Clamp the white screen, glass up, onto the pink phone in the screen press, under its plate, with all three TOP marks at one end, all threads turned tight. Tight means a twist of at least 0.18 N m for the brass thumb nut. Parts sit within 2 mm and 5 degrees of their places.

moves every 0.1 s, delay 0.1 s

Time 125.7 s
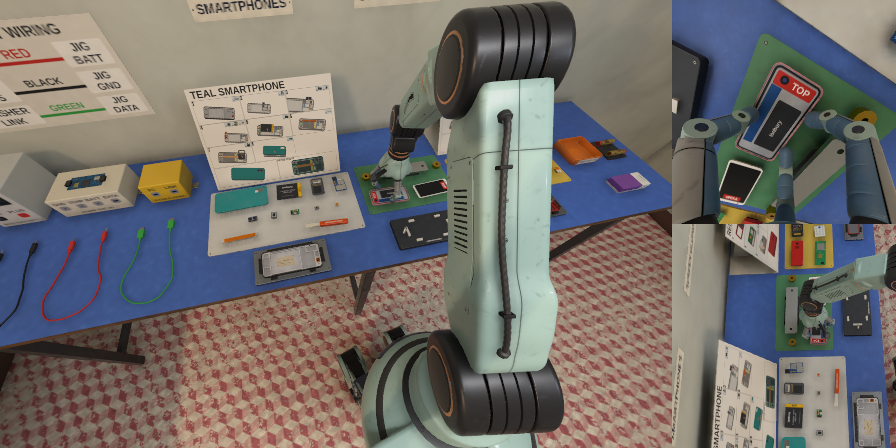C558 R542658379499600499482501598057t500459647i528519645m472520645e542534317

R506472492500518500500
R510479486500532500500
R513490482500544500500
R514497481500549500500
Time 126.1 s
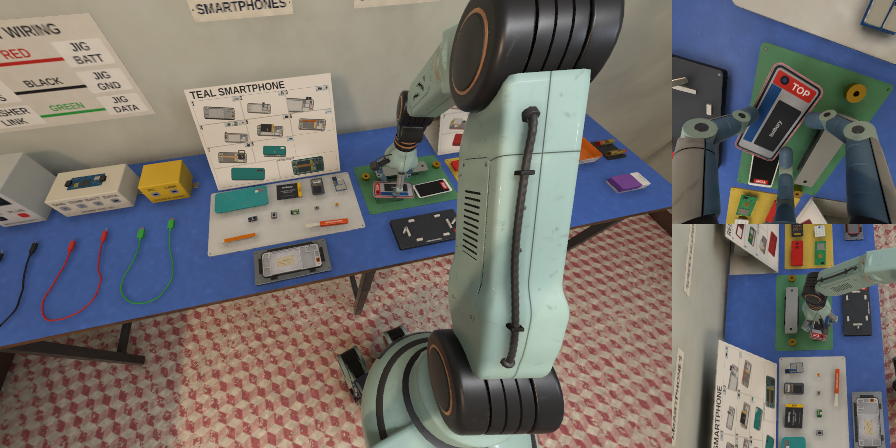C558 R545648375499600500511500599057t500459647i527519645m472520645e543527310

R514499481500550500500
R514499480500552500500
R515500480500552500500
R515500480500551500500
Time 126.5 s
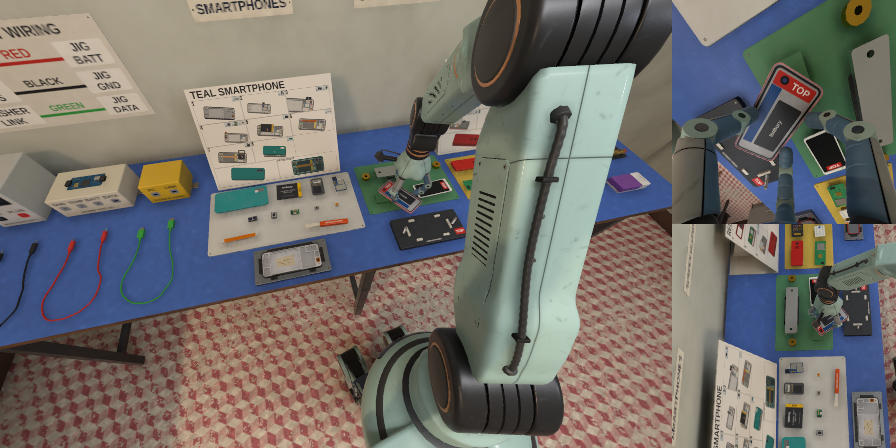C558 R551647367500600501576500565057t500459647i527519645m472520645e545522305

R514499480500550500500
R514499480500551501500
R514500481500551501500
R515500480500552500500
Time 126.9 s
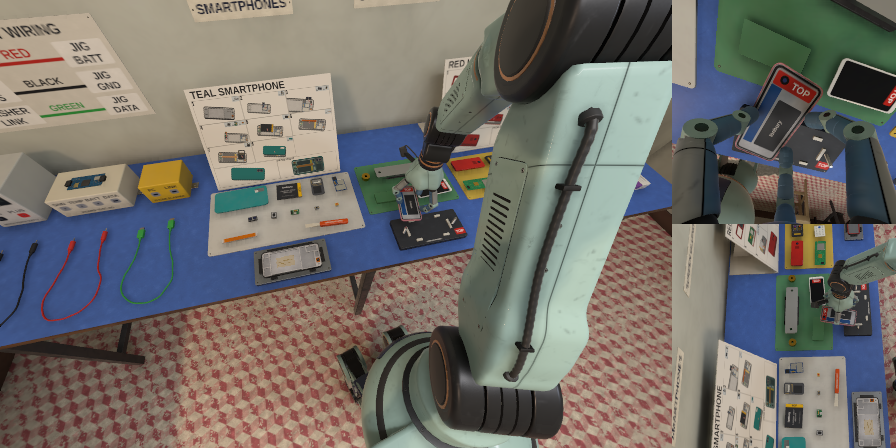C558 R557647358500600501600501493056t500459647i527519645m472520645e547519300

R514500480500551500500
R514500480500551501500
R514501480500549501500
R516505479500543500500
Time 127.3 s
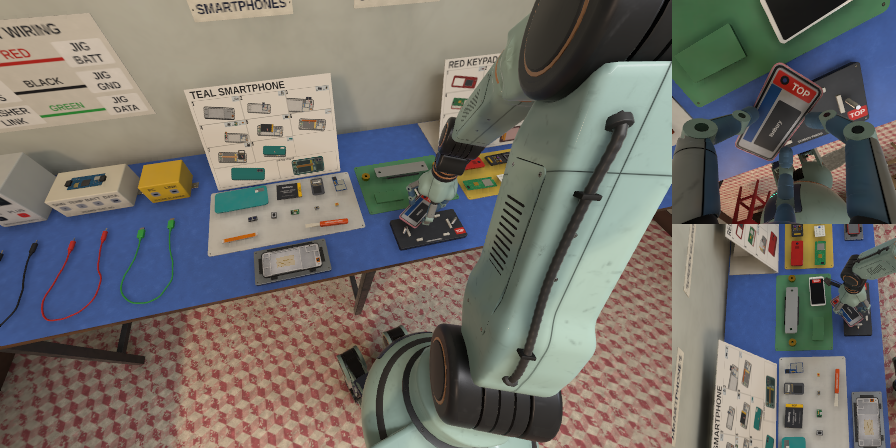C558 R564647349500600501566501425056t500459647i527520645m472520645e550516296

R515511479499532500500
R510516486499518500500
R505517494
R501510498
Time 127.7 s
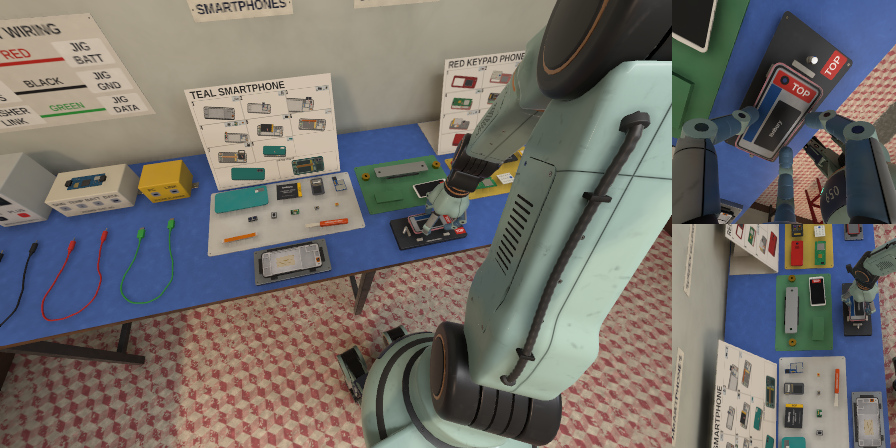C558 R570651342500600501522501402056t500459647i527520645m472520645e552516296

hold
hold
R500499500501500500500
hold
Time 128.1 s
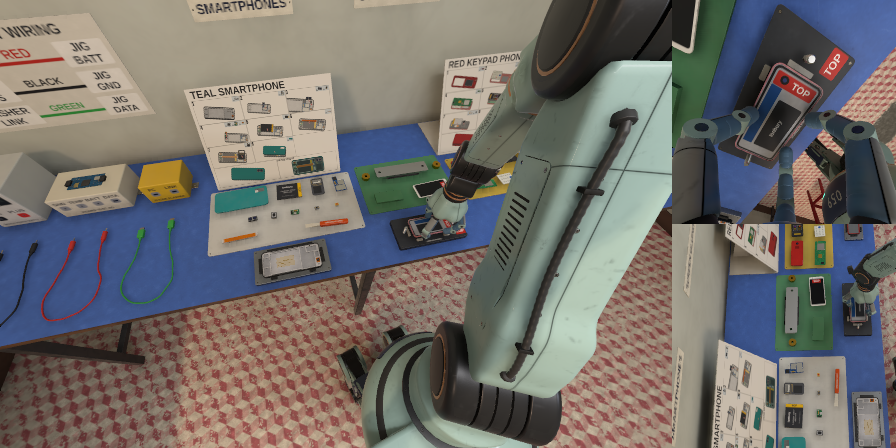C558 R570654341500600501521501402056t500459647i527520645m472520645e553517298

hold
R500505501
R499509502
R499509502501500501500
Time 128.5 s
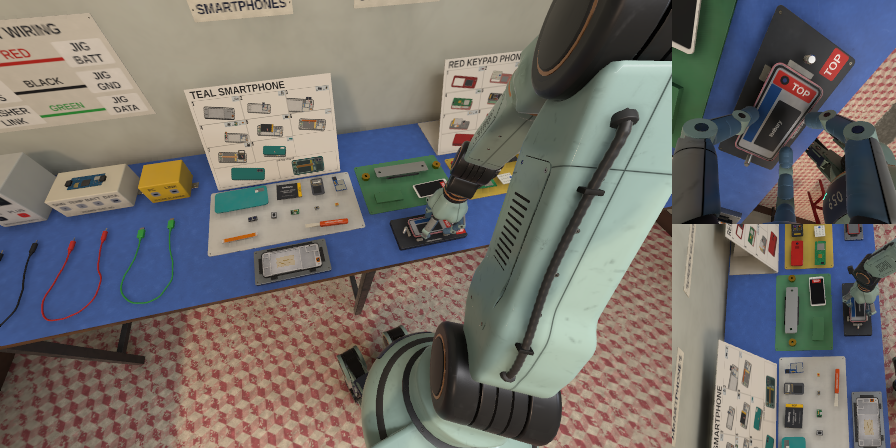C558 R570655341500600502521502402056t500459647i527520645m472520645e553518298

R500507501
R500504500
hold
R500500500
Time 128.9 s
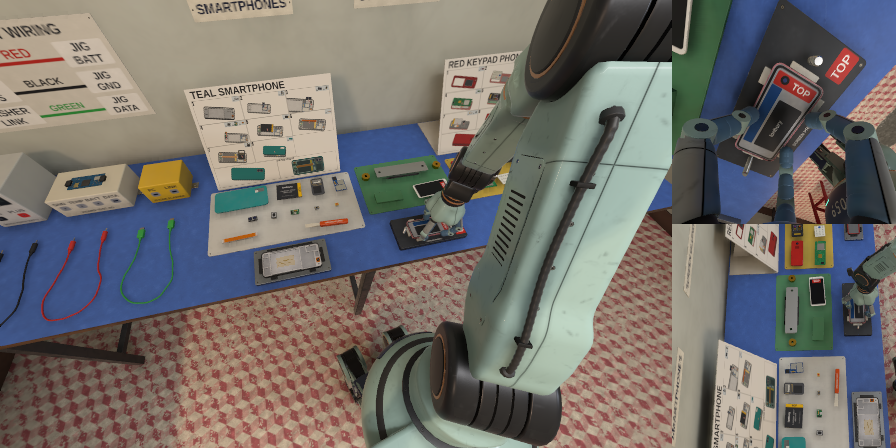C558 R570658342499600502521503402056t500460646i527520645m472520645e554519301

hold
Rm503494499
Rt500505499i501497500m499497500
Rt500497500i509501501m492501501
Rt500492500i514504501m486504501
Rt500491500i515505501m485505501
Ri511505501m489505501
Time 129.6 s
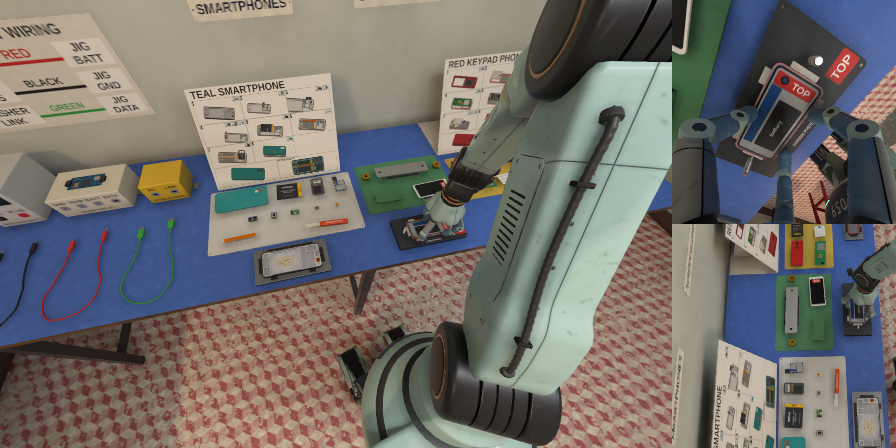C558 R570658342499600502521503402069t500455646i535521646m464521646e554519300

Ri508504500m493504500
Ri506503500m495502500
Rt500501500
Rt500501500
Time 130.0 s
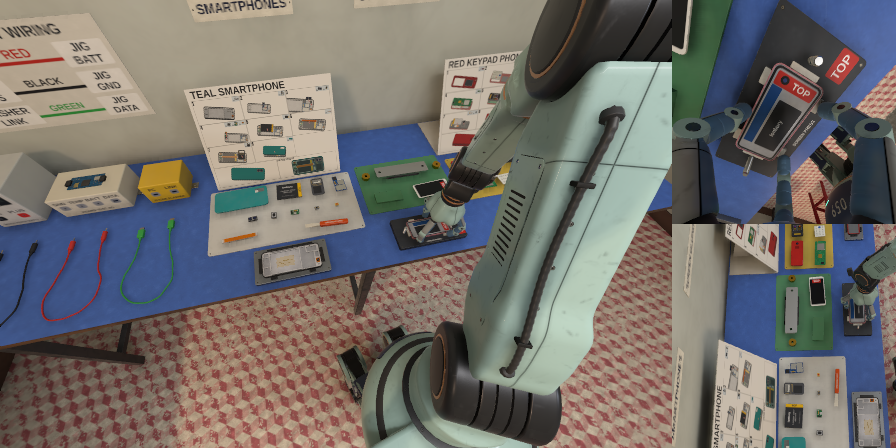C558 R570658342499600502521503402085t500451646i544525646m456525646e554519300

Ri501500500m499501500
Rm500500501
Ri499499500m501500501
R500499500
R500493501i497499500m502500500
R501486503
R504481515503499498500
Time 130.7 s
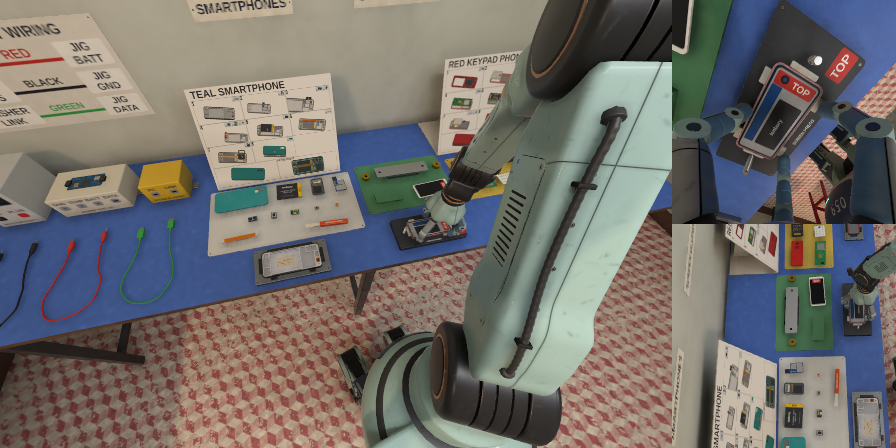C558 R570657342499600502521502402084t500452646i544525646m456525647e553518299

R508480530507498497500m501499500
R512487542516498495500
R514496549521498494500
R515499551511498496500
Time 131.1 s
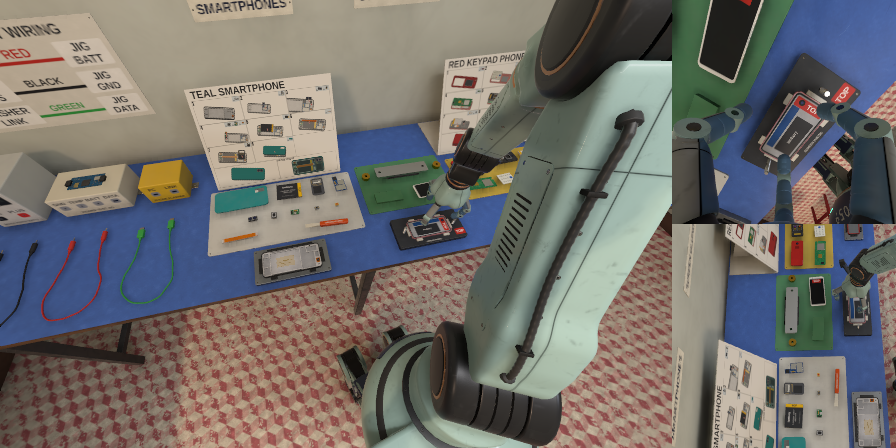C558 R573649354503599515523514404082t500452646i543525646m457525647e553517296

R515502552496498500500
R513511547485498503500
R511519536480499505500
R506520520486500504500
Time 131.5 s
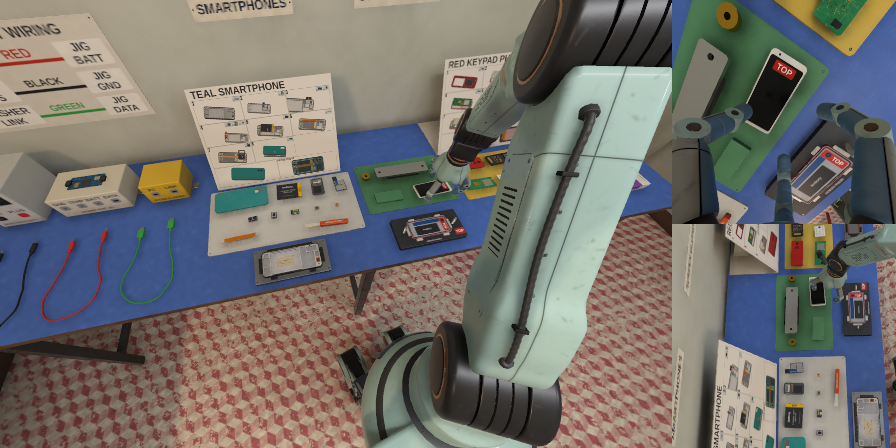C558 R579651375504599514527512404082t500452646i543525646m457524647e557526309

R502516507494500501500
R500508501
R500503500
hold
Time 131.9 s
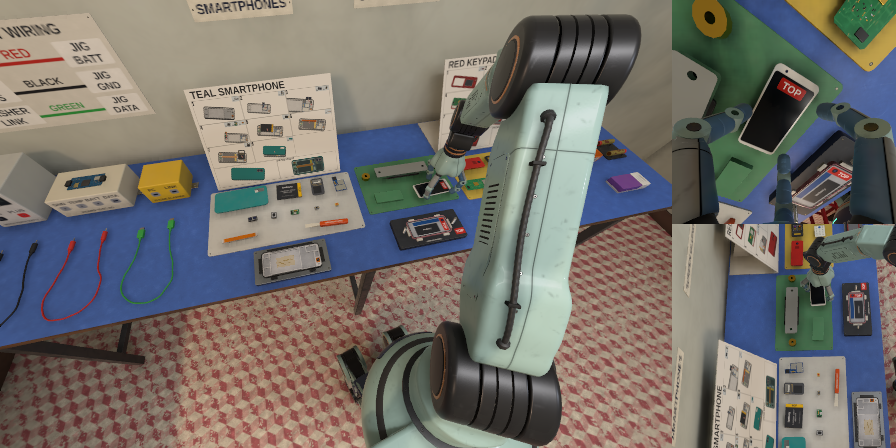C558 R581657380500600499527499404082t500452646i543525646m457524647e560537319

hold
R500504500
R500507501500500501500
R500506501
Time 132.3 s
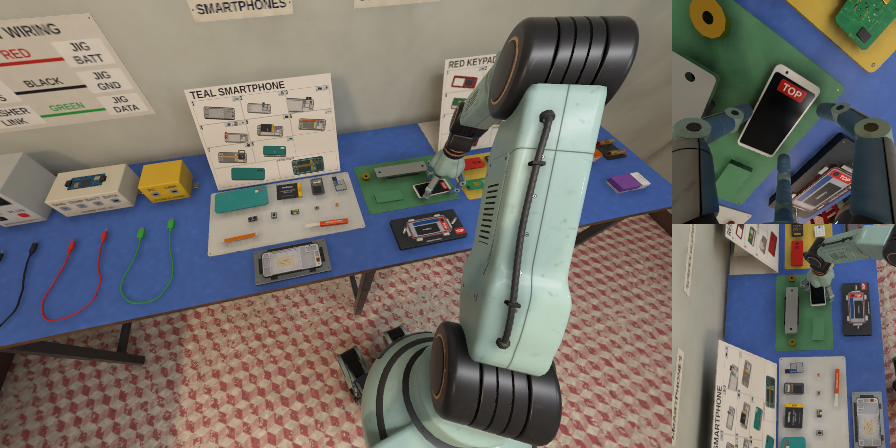C558 R581659380500600500527500404082t500452646i543525646m457524647e560537319

hold
hold
hold
Rt500512500i490494500m510494500
hold
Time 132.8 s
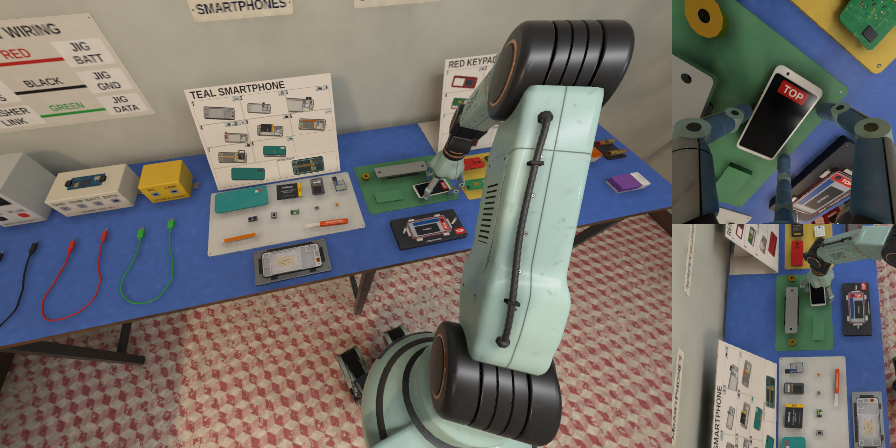C558 R581660381500600500527500404081t500452646i543525646m458524647e560538320

Rt500512500i490494500m511494500
Rt500498500i490494500m511494500
Rt500501500i498499500m502498500
Rt500504499i497498499m504497498
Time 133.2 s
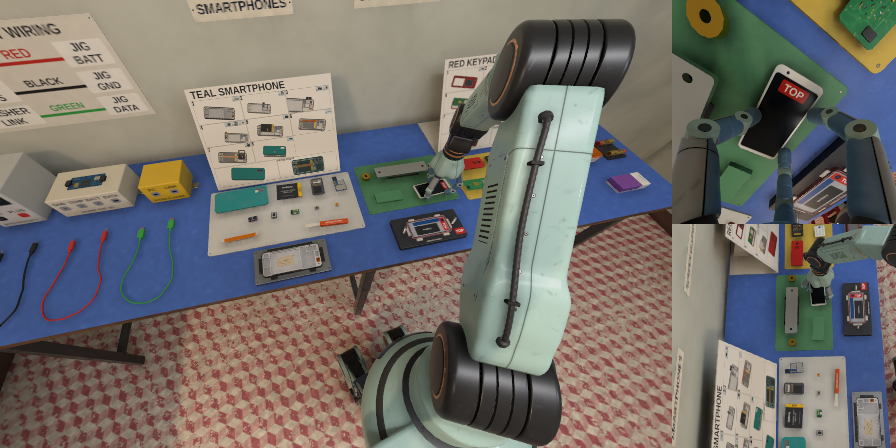C558 R581659381500600500527500404058t500461647i531518647m469519647e560538320

Rt500507499
hold
hold
R500493500
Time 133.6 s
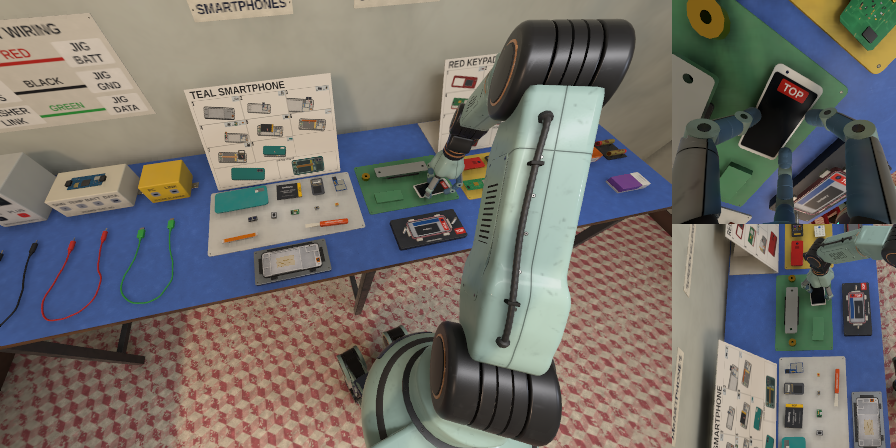C558 R581660381500600500527500404057t500462647i530518646m469520646e560538320

R500484499
R498474493500501500500
R495471483
R490479467500502500500
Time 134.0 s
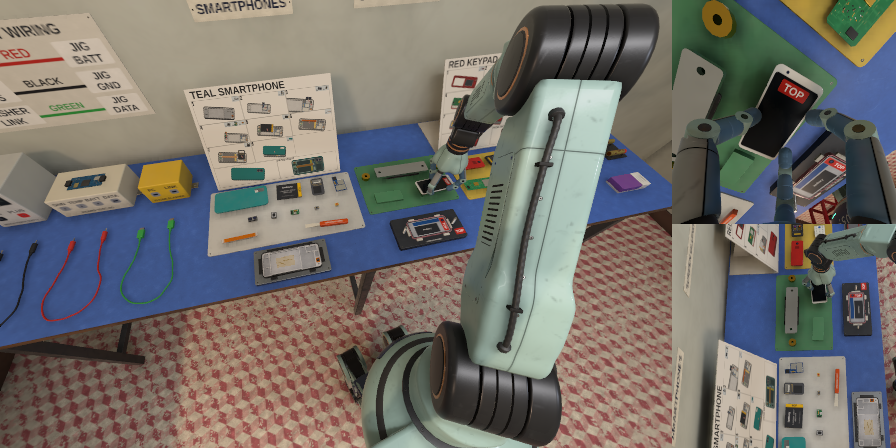C558 R580652378500600500526500403057t500462647i530519646m469520646e559534316

R486491452500503500500
R483498445500504500500
R483500444500504500500
R484505447500503501500
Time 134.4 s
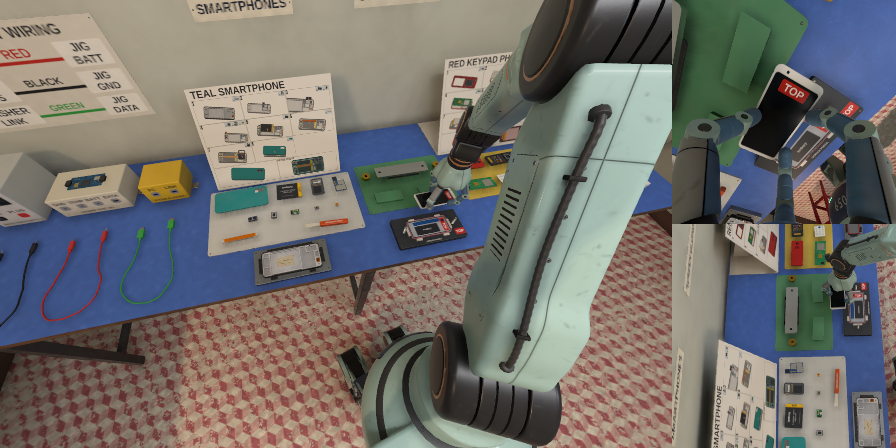C558 R574648358500600501521501402057t500462647i530519646m469520646e555522304

R487510455500502501500
R492515472
R497516490
R500511498
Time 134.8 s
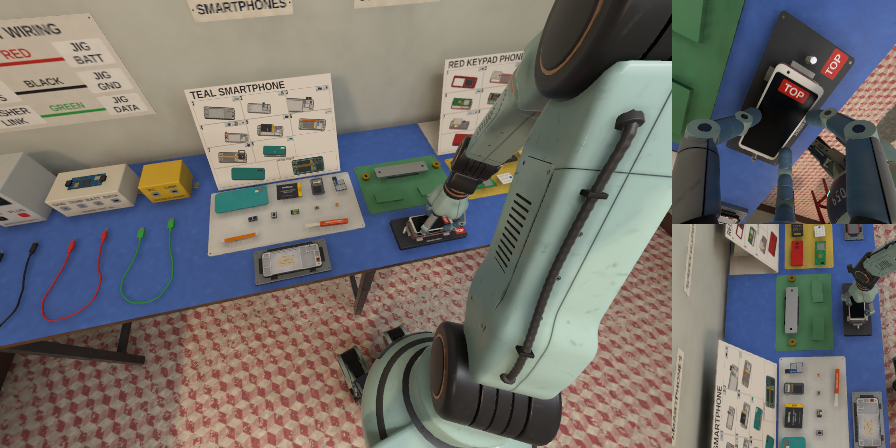C558 R569653342499600502519502402057t500462647i530519646m469520646e552516296

hold
hold
hold
R500504501
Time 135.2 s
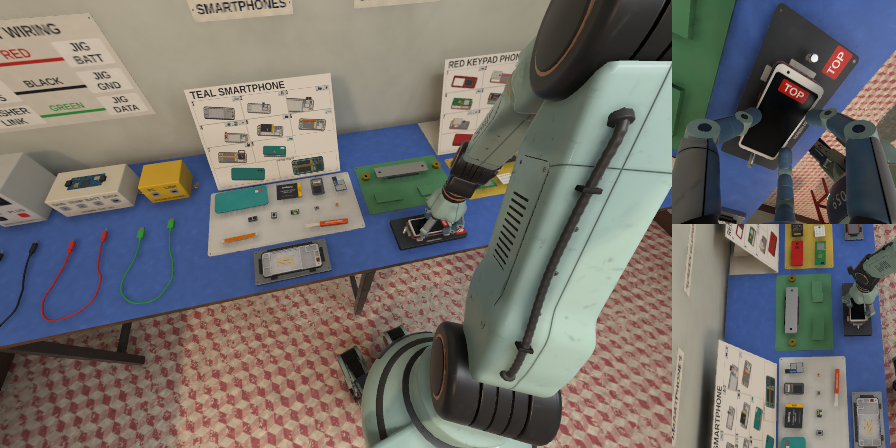C558 R569655342499600502519502402057t500462647i530519646m469520646e553518298

R500507500501499500500
R499506500
R499503500
R500501500501500500500
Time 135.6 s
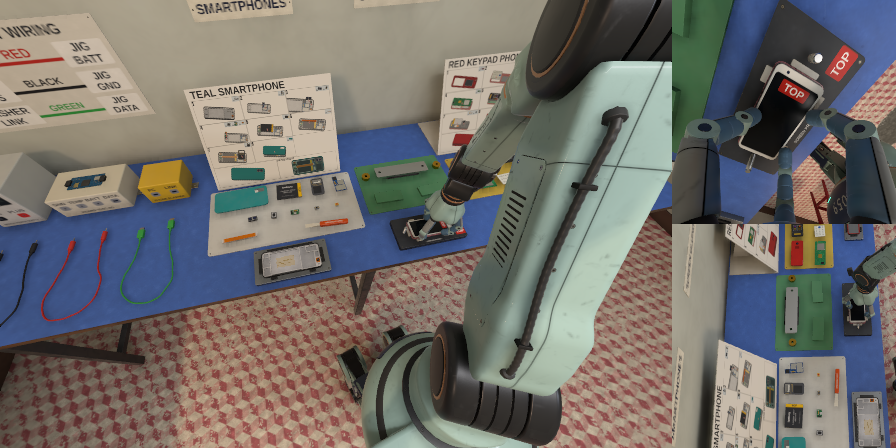C558 R569657342499600502520502402057t500462647i530519646m469520646e553519300

hold
R500500500
hold
Rm502497500
Rt500501500i502500500m499498500
Rt500495500i507502501m494501501
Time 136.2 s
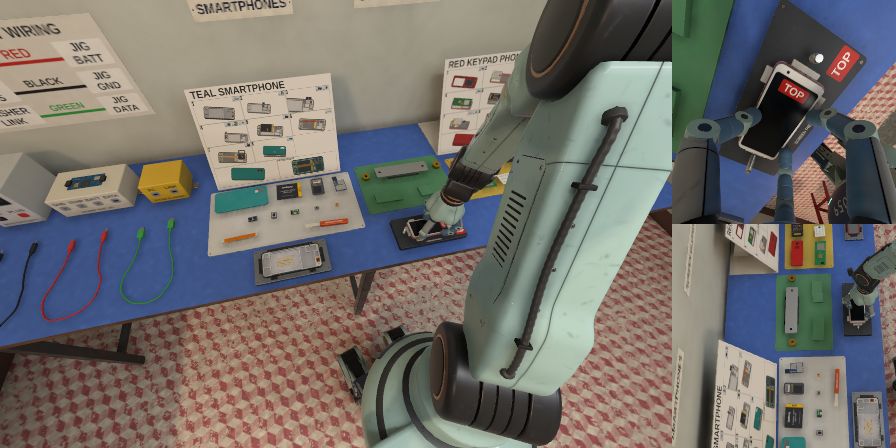C558 R569657342499600503520503402057t500462647i530519646m469520646e553519300

Rt500491500i510504501m491504501
Rt500491500i509504500m490505500
Ri507504500m491505500
Rt500498500i503502500
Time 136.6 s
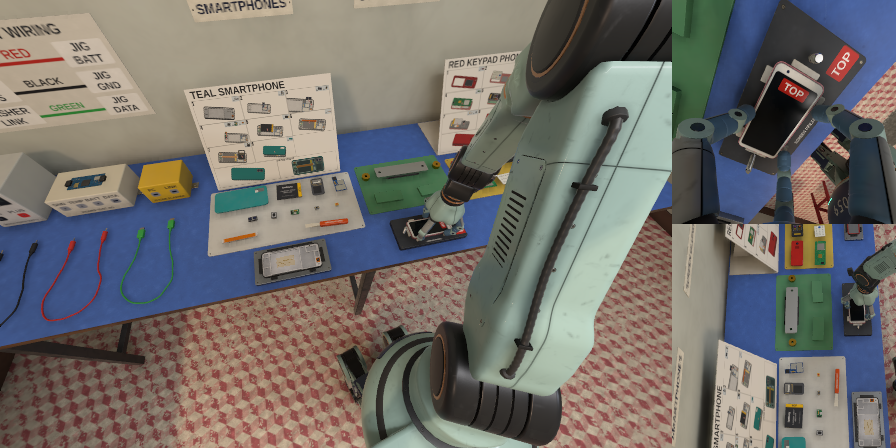C558 R569657342499600503520503402074t500454647i539522647m461523647e553519300

Rm499500500
hold
hold
R500492501
R499484505
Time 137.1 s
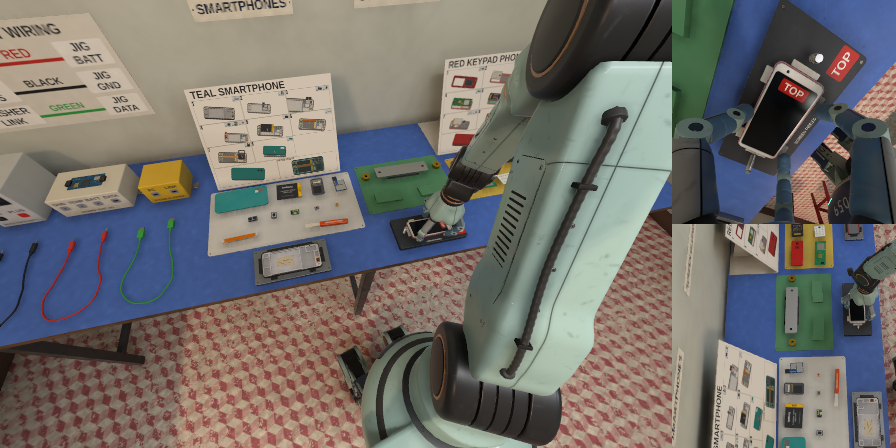C558 R569657342499600503520503402079t500453647i541524647m459524647e553519300

R495482520502500499500m501500500
R492483537505500498500
R489490548511500498500
R488497553518500497500
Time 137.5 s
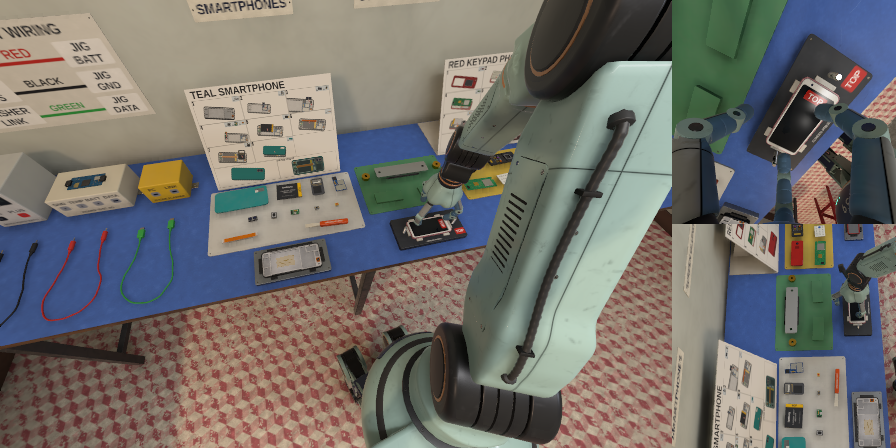C558 R567649353501600509520508402078t500453647i541524647m459524647e551517297

R488500555520500497500
R488500556516500499500
R487501558502500501500
R487501559487500502500
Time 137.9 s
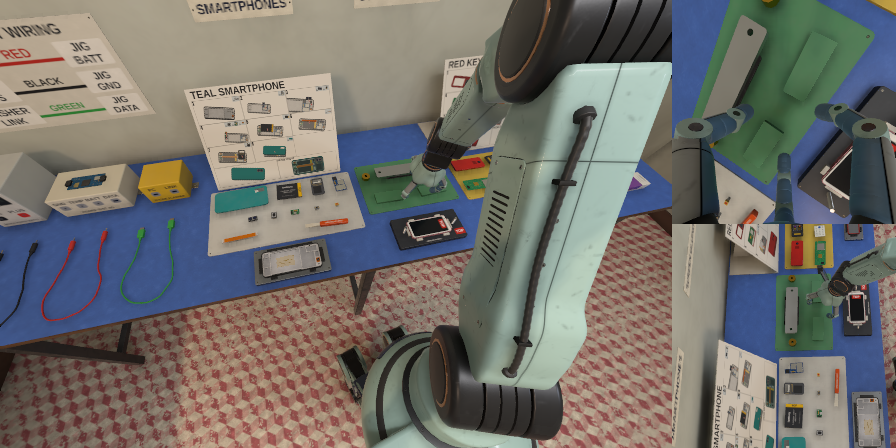C558 R561649378503595530520529406078t500453647i541524647m459524647e549521303

R489505556479500503500
R492510546479500502500
R495514528487500501500
R498515512495500501500
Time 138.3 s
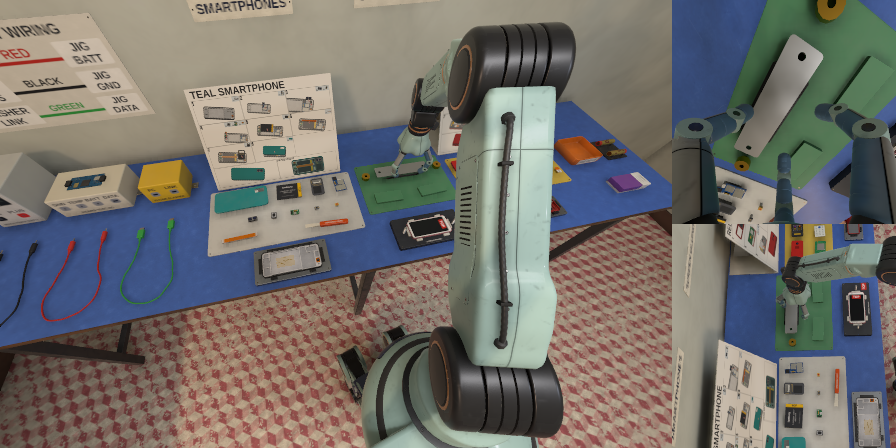C558 R557652398501600502520502402078t500453647i541524647m459524647e549540322

R500509503
hold
hold
R500500500500500500500
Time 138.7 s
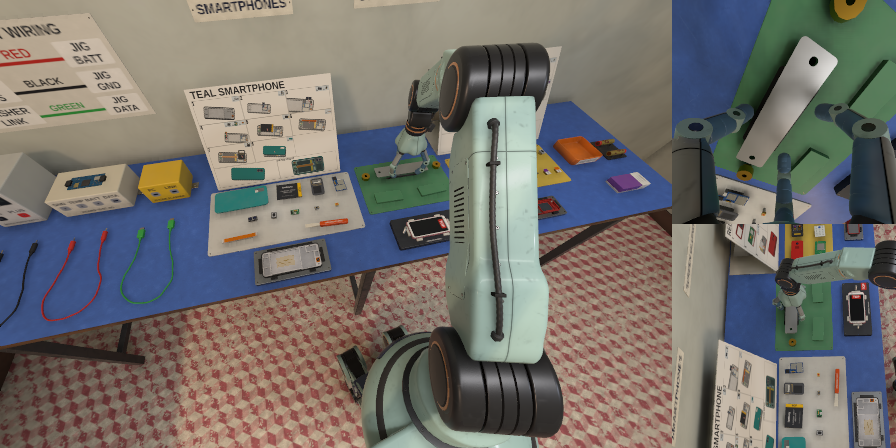C558 R556655400500600500520500402078t500453647i541524647m459524647e549547327

hold
hold
R500504500
R500509500
R500511501
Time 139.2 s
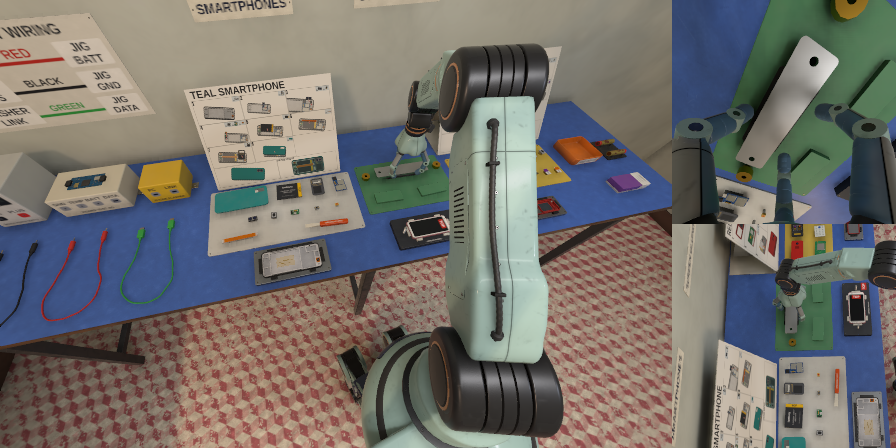C558 R556657400500600500520500402078t500453647i541524647m459524647e549547327

R500509501
R500505500
hold
hold
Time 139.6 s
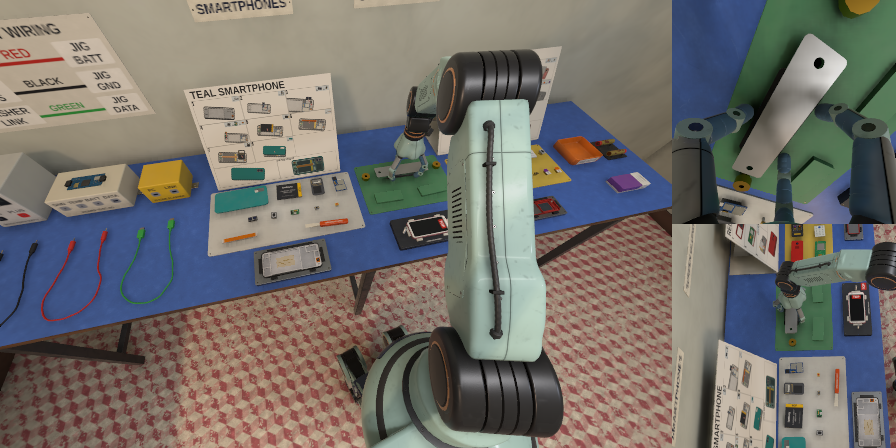C558 R556660400500600500520500402078t500453647i541524647m459524647e549549328

Rt500506500i495497500m505497500
Rt500512500i490494500m510494500
Rt500512500i490494500m510494500
Rt500501500i489494500m510494500
Rt500497500i489493500m510493500
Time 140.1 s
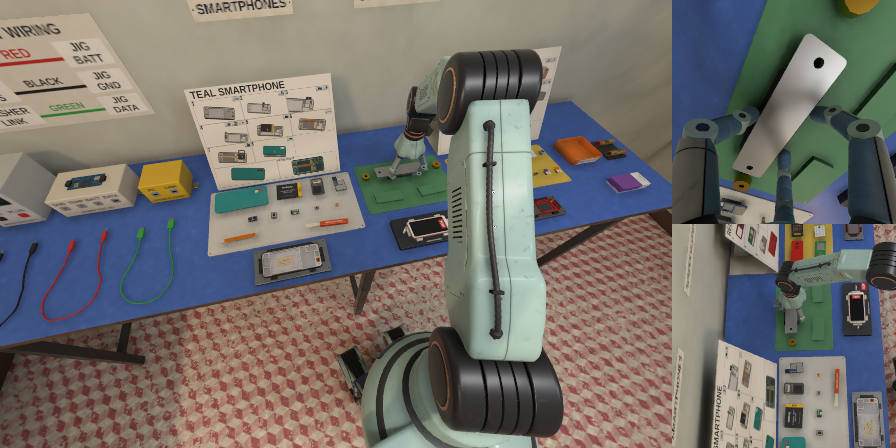C558 R556659400500600500520500402063t500461647i535521647m466521647e549549328

Rt500501499i492494499m508494499
Rt500507499i498497498m502497498
Rt500512498i496496497m504496497
Rt500512498i495495497m505495497
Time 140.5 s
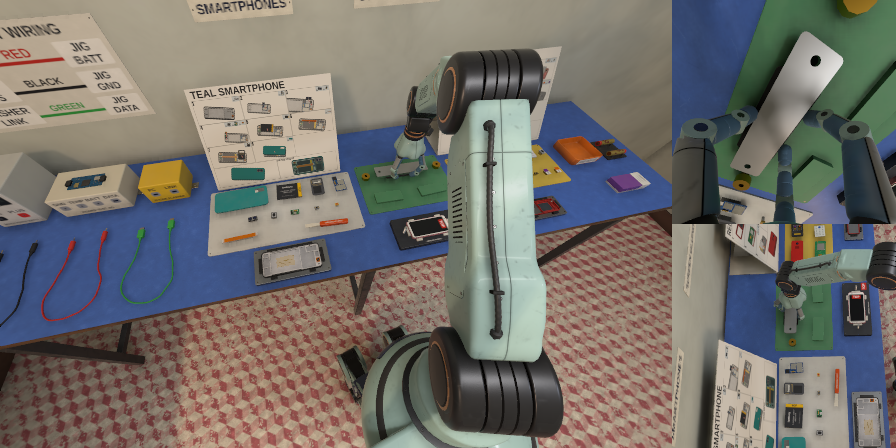C558 R556659400500600500520500402055t500458647i528518647m473518647e549549328

Rt500512498
hold
Ri495494498m505494498
hold
R500500500
R500493500
R501483498
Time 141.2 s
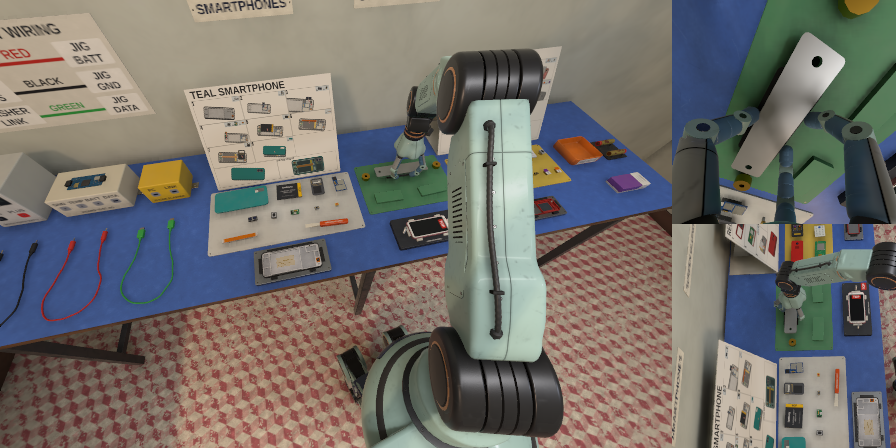C558 R556659400500600500520500402054t500460647i527519646m473519646e549549328

R502473491
R504470481
R508479463
R512491448500499500500
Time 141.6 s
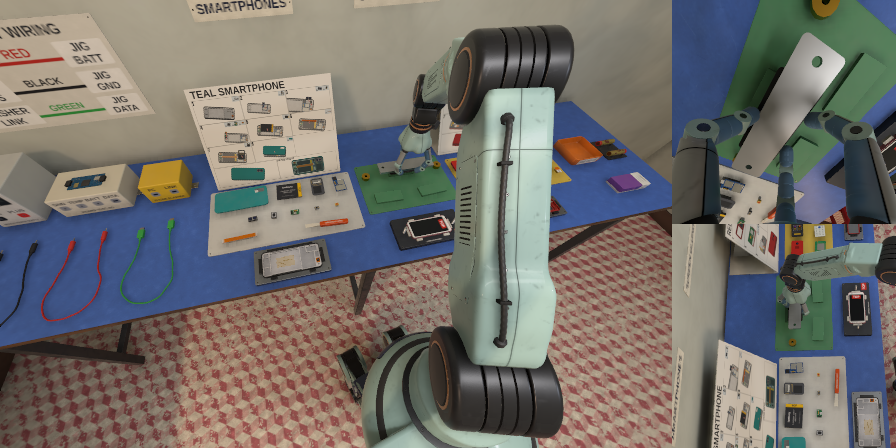C558 R558649394500600500520500402054t500461647i527519646m473519646e549541322

R513498442501499500500
R513499439
R513499440
R513499440499499500500
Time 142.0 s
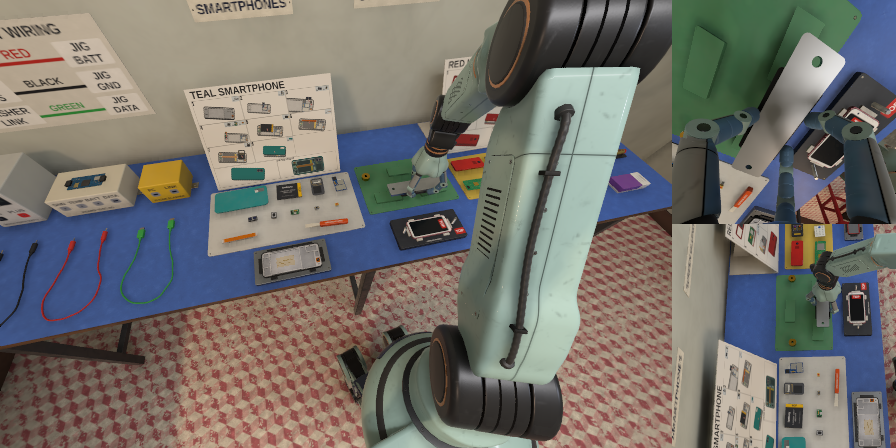C558 R564648369500600502520502402054t500461647i527520646m473519646e550525309

R513499442
R511500447
R508505463
R505508481500500500500
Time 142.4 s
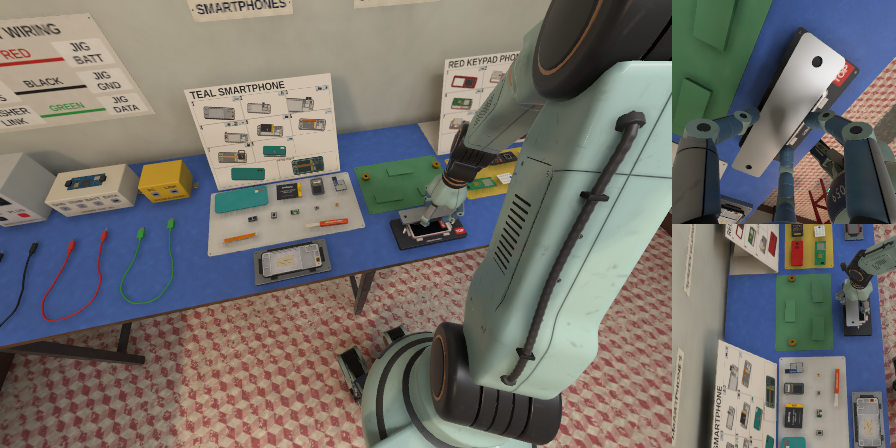C558 R569648345500600502521502402054t500461647i527520646m473519646e551516296

R502506493
hold
hold
hold
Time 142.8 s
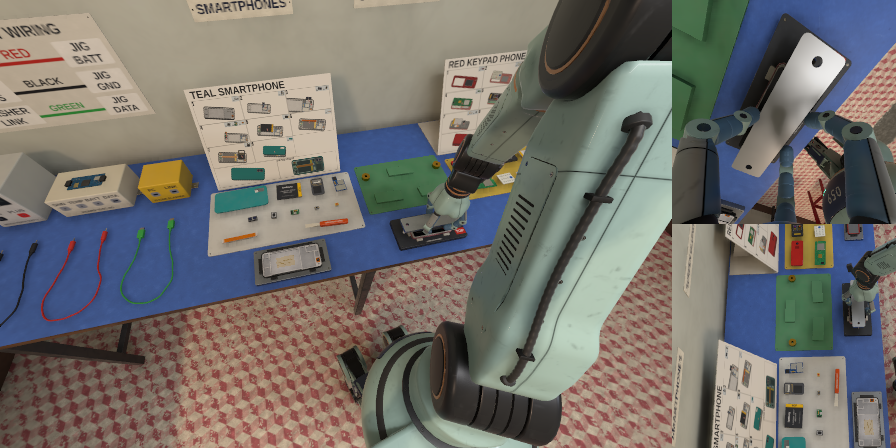C558 R570650342500600502521502402054t500461647i527520646m473519646e552515295

R500503500
R500506500
R500509500501500500500
R500510500
R500510499
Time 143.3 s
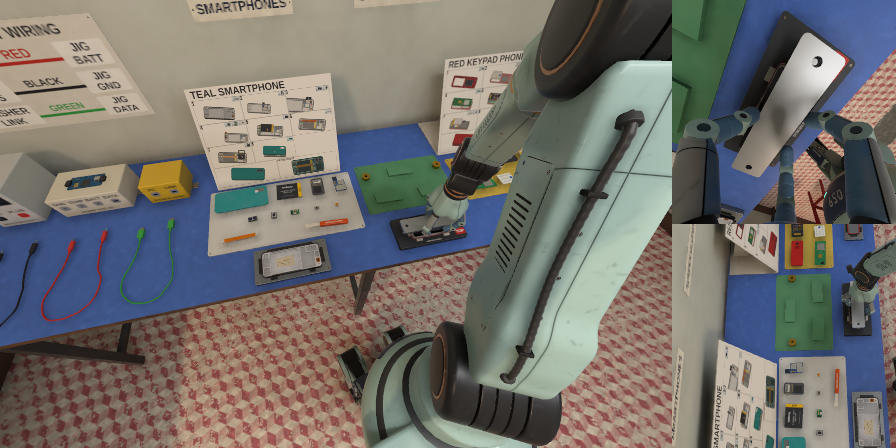C558 R570653342500600503521503402054t500461647i527520646m473519646e552517297

R500509500
R500505500
R500502500
hold
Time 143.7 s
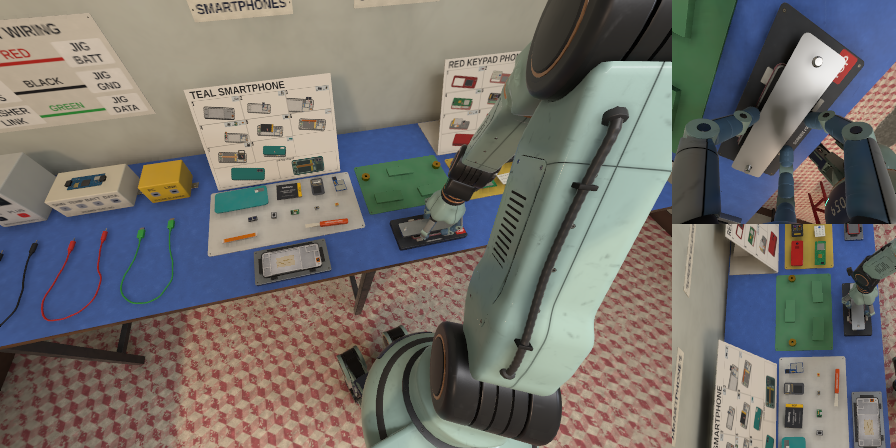C558 R570657342500600503521503402054t500461647i527520646m473519646e553519299

hold
Rt500509498i497494498m503494498
Rt500504499i502498500m498498500
Rt500498500i509501501m491501501
Rt500496500i511503501m489503501
Rt500495500i512502501m488503501
Ri507502500
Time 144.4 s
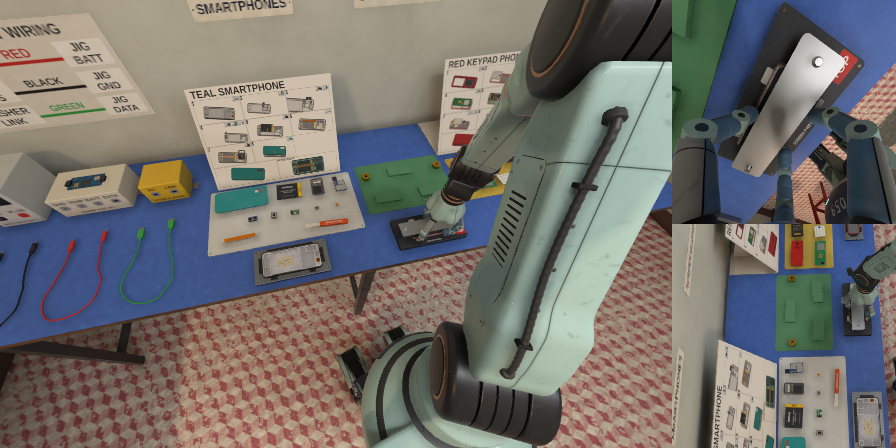C558 R570657342500600503521503402066t500458647i535521647m465521647e553519300

Rt500499500i502501500m498501500
hold
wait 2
R499492501
R497485504500498500500
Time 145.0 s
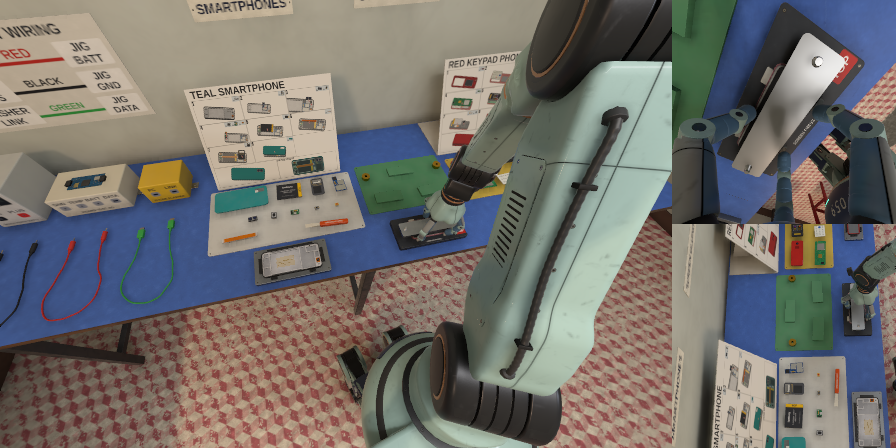C558 R570657342500600503521503402073t500456647i538522647m461523647e553519300

R490482513500488500500
R482484522501476499500
R478490526503464498500
R477496526505454497500
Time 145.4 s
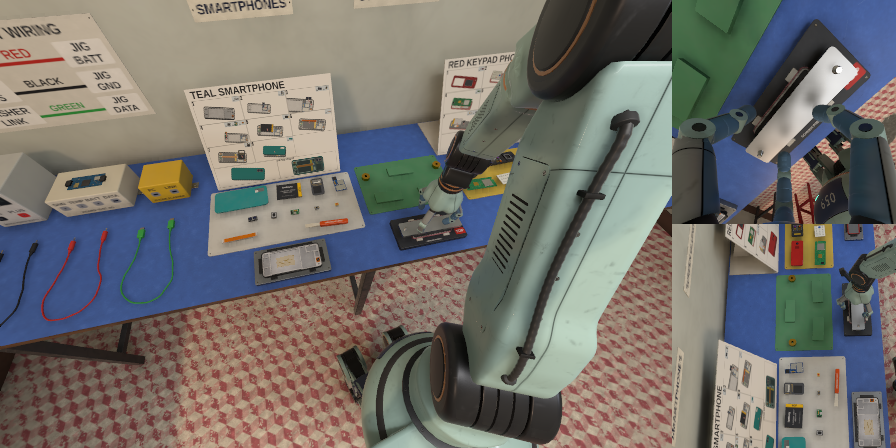C558 R565650347500600504539503408073t500456647i538523647m462523647e550516296

R477500526507450495500
R478500525509451494500
R478500525511451492500
R479500525512451491500
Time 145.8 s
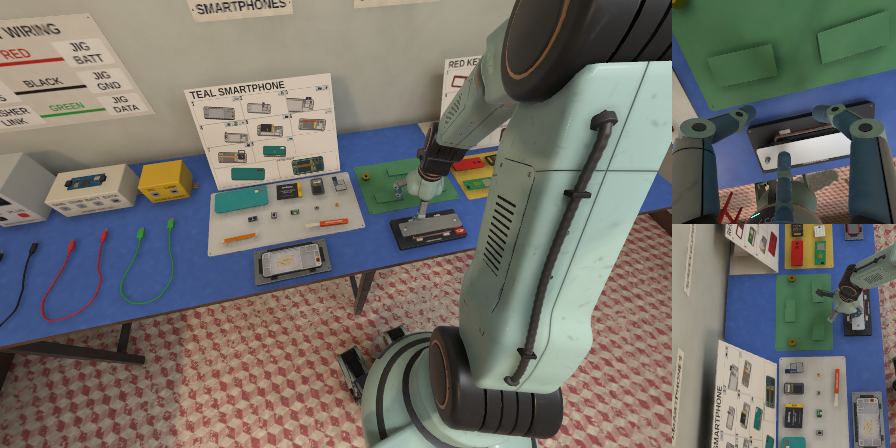C558 R555649359501599514590505457073t500456647i538523647m462523647e546517298

R479500524510451490500
R479500525509452488500
R477500527506451487500
R477500527501451487500
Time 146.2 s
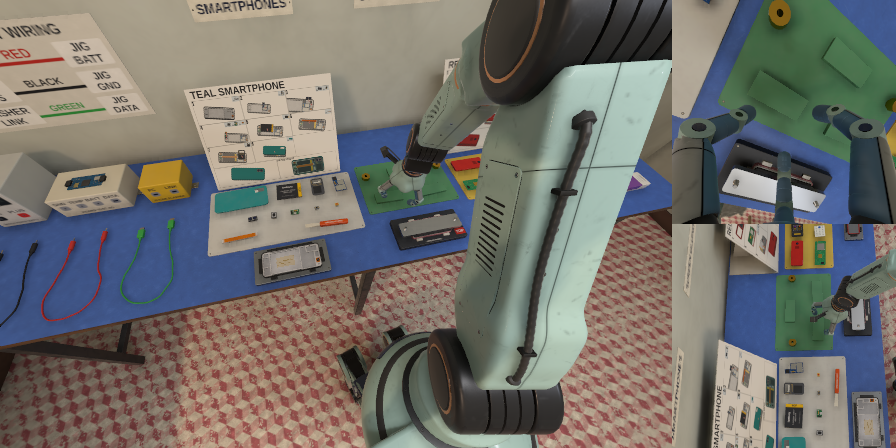C558 R546649370500596529595491530073t500456647i538523647m462523647e543519300

R477500527496451487500
R478500528492451488500
R479500528489452490500
R478501528487454491500
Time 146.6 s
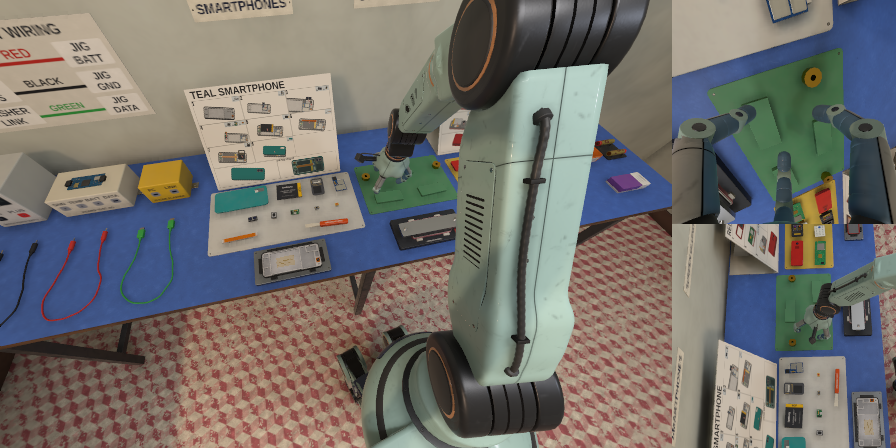C558 R536649382498597524547480586073t500456647i538523647m462523647e539525307

R478506528486461494500
R479512527487471496500
R486516517493485498500
R494516507498495500500
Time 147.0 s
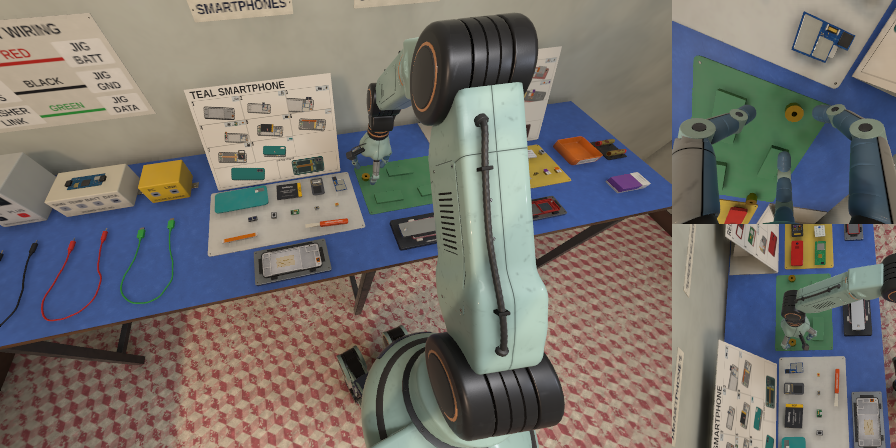C558 R526651393500600502489498599073t500456647i538523647m462523647e535539320

R499509502
R500503501
hold
hold
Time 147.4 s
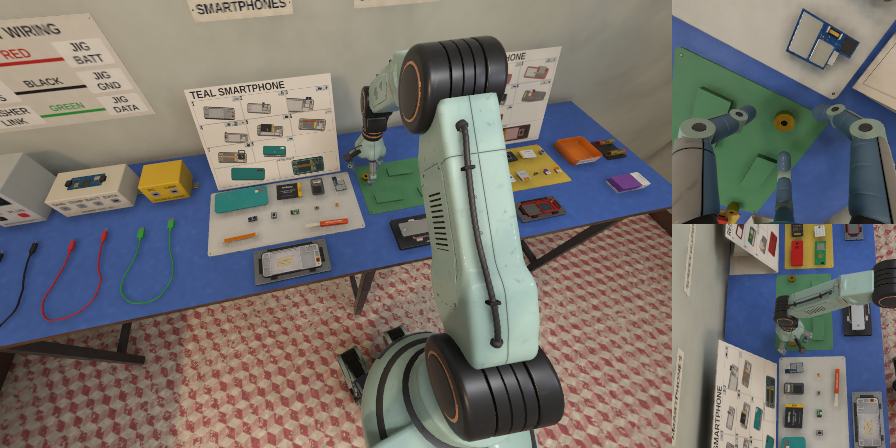C558 R525656395500600500484500599073t500456647i538523647m462523647e534544324

R500504500500500500500t500506500i495497500m505497500
R500509500500499500500t500512500i490494500m510494500
R500511500t500513500i489493500m510494500
R500510500t500508500i490494500m510494500
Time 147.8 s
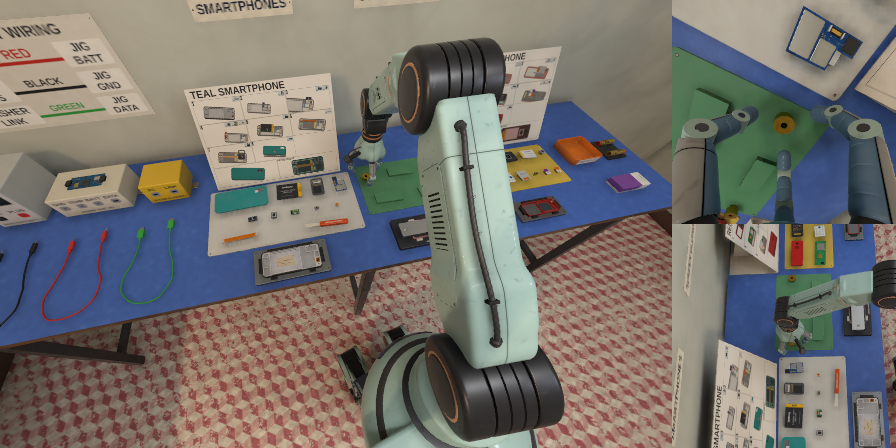C558 R525658395500600500484500599064t500461647i535520647m465520647e534545324

Rt500504499i495497499m505497499
Rt500503500i497498500m504498500
R500500500t500504499i496498499m503498499
Rt500507498i492496497m507496497
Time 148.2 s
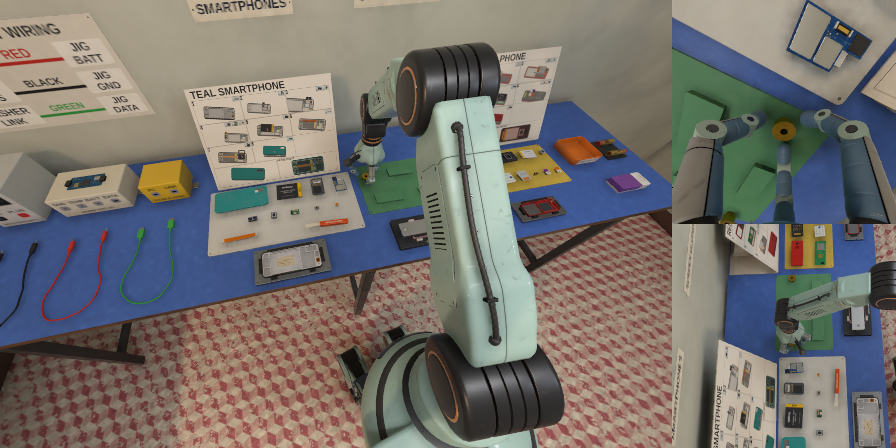C558 R525660395500600500483500599044t500470646i526515647m474515646e534546325

Rt500502499i497498499m502498499
R500500500500499500500t500503501i497498501m502498501
Rm501499502
Rt500503501i498499501
